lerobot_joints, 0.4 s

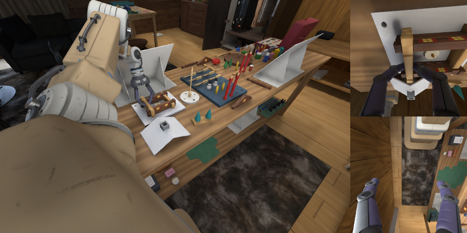R joints 148 16 -120 99 -71 50 78, 367 -177 305, 0 0 -100, 0 100 0, 126, tips 0 -74 146, 0 74 147. L joints 125 53 136 63 48 57 -30, 273 619 69, -2 -34 -94, 100 -5 0, 12, tips 0 15 145, 0 -13 146. Torso joints 439. Base. Head 55 45. Camera 73 69 537, 40 58 -71, 82 -57 0
{"right_j1.pos": 147.6, "right_j2.pos": 15.7, "right_j3.pos": -119.9, "right_j4.pos": 98.9, "right_j5.pos": -70.6, "right_j6.pos": 50.2, "right_j7.pos": 77.6, "right_grip.pos": 100, "right_thumb_x.pos": 0.0, "right_thumb_y.pos": -74.4, "right_thumb_z.pos": 146.1, "right_index_x.pos": 0.0, "right_index_y.pos": 73.6, "right_index_z.pos": 146.7, "left_j1.pos": 124.8, "left_j2.pos": 52.7, "left_j3.pos": 136.0, "left_j4.pos": 62.9, "left_j5.pos": 47.5, "left_j6.pos": 57.4, "left_j7.pos": -29.8, "left_grip.pos": 10, "left_thumb_x.pos": 0.0, "left_thumb_y.pos": 15.2, "left_thumb_z.pos": 145.4, "left_index_x.pos": 0.0, "left_index_y.pos": -13.5, "left_index_z.pos": 145.9, "t1.pos": 439.3, "forward.pos": 0.0, "left.pos": 0.0, "turn_left.pos": 0.0, "pan.pos": 55.1, "tilt.pos": 45.1}

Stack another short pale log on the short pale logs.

{"right_j1.pos": 147.6, "right_j2.pos": 15.6, "right_j3.pos": -119.9, "right_j4.pos": 98.7, "right_j5.pos": -70.6, "right_j6.pos": 50.3, "right_j7.pos": 77.5, "right_grip.pos": 100, "right_thumb_x.pos": 0.0, "right_thumb_y.pos": -74.4, "right_thumb_z.pos": 146.1, "right_index_x.pos": 0.0, "right_index_y.pos": 73.6, "right_index_z.pos": 146.7, "left_j1.pos": 124.6, "left_j2.pos": 53.2, "left_j3.pos": 136.8, "left_j4.pos": 62.0, "left_j5.pos": 47.1, "left_j6.pos": 58.1, "left_j7.pos": -29.3, "left_grip.pos": 0, "left_thumb_x.pos": 0.0, "left_thumb_y.pos": 1.2, "left_thumb_z.pos": 139.4, "left_index_x.pos": 0.0, "left_index_y.pos": 7.6, "left_index_z.pos": 135.9, "t1.pos": 439.2, "forward.pos": 0.0, "left.pos": 0.0, "turn_left.pos": 0.0, "pan.pos": 55.0, "tilt.pos": 45.0}
